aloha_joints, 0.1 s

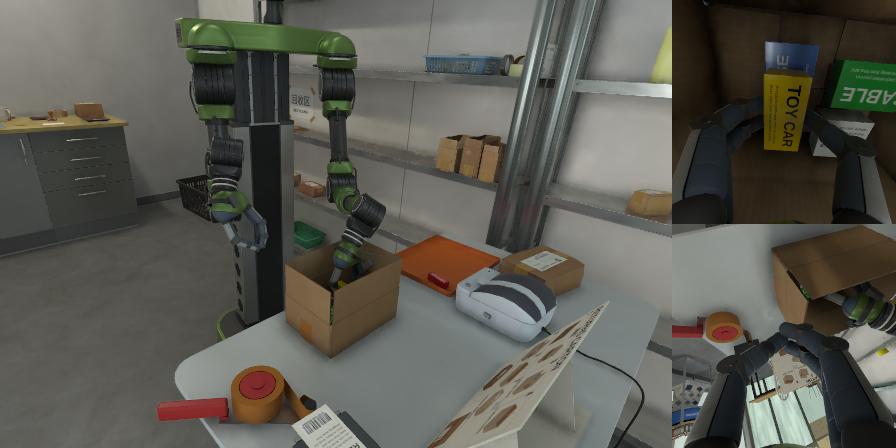R joints 13 4 135 -11 -106 -105, 509 -273 257, 45 38 -81, -20 92 33, 0, tips 0 -4 145, 12 4 146, -12 6 146. L joints -22 20 84 33 -81 124, 563 -36 82, 0 0 -100, 18 -98 0, 37, tips 0 27 145, 12 -27 147, -12 -27 147. Torso joints 558. Base. Camera 1298 -577 666, -76 52 -39, 55 84 4
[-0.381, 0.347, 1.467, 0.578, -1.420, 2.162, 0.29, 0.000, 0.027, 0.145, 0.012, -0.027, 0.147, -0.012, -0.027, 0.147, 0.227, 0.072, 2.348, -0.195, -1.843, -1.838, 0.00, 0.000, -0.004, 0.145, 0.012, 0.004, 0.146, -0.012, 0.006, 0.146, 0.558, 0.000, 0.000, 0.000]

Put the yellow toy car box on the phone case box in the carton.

[-0.381, 0.345, 1.462, 0.579, -1.413, 2.158, 0.18, 0.000, 0.023, 0.145, 0.012, -0.023, 0.146, -0.012, -0.023, 0.146, 0.227, 0.072, 2.349, -0.195, -1.843, -1.838, 0.00, 0.000, -0.003, 0.144, 0.012, 0.002, 0.145, -0.012, 0.006, 0.146, 0.558, 0.000, 0.000, 0.000]
